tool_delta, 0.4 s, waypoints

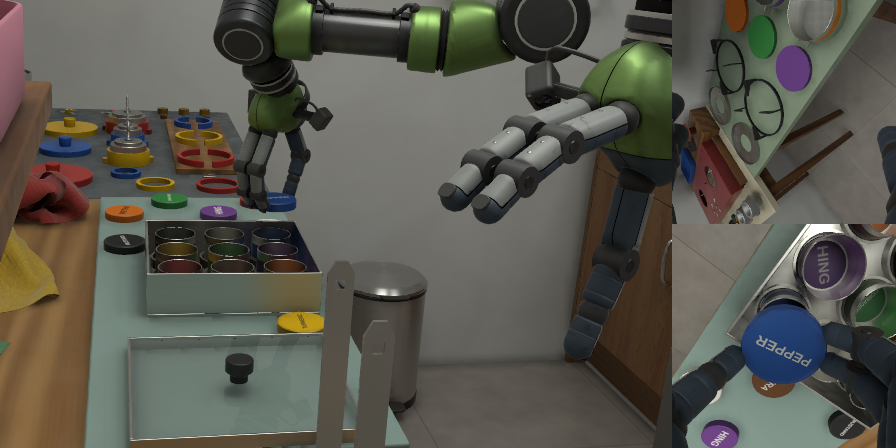R -60 342 1208, -1 100 -1, -56 -1 -83, 50, tips 0 -35 145, 12 34 146, -12 31 147. L 122 172 489, -54 72 -43, 57 69 45, 126, tips 0 75 145, 12 -74 147, -12 -74 147. Base. Camera 457, 2 30 95, 100 -7 0

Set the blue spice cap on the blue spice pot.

R497497502500500500485t500514498i500488498m500488498 L505501497500500500500 B500500500
